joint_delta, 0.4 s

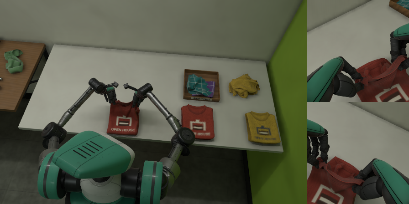R joints 80 28 -67 79 69 -78 51, 593 -44 925, -32 28 -90, 95 5 -32, 0, tips 15 38 125, 22 49 125, 2 49 126, -13 47 121, -28 88 109. L joints 68 25 -47 80 55 -87 44, 599 75 928, -30 -28 -91, -95 4 30, 1, tips 15 -37 125, 21 -52 126, 8 -53 126, -13 -47 121, -28 -49 110. Torso joints 231. Base. Camera -301 -217 2262, 57 4 -82, 10 -100 2

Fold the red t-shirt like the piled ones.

R490434495357513518431500t506539478i496476488m504486493r500500500l501500500 L516441487344502534436499t506457476i497525487m497514493r500500500l500500500
